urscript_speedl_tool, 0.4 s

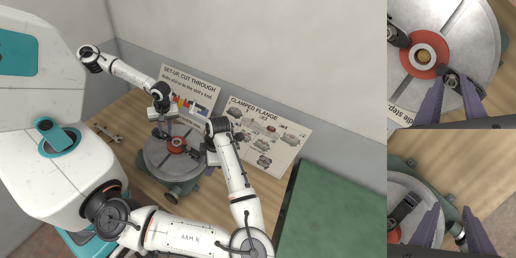R 95 646 334, 0 100 0, 4 0 -100, 41. L -102 690 541, 0 100 1, -97 0 -25, 29. Base. Camera 862, 4 77 64, 100 -6 0

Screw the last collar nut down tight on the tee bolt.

speedl(in_tool([0.000, 0.000, 0.000, 0.00, 0.00, 0.00]), a=5) # right
rq_move(174) # right
speedl(in_tool([0.000, 0.001, 0.000, 0.01, 0.00, -0.60]), a=5) # left
rq_move(255) # left
set_base([0.000, 0.000, 0.000])
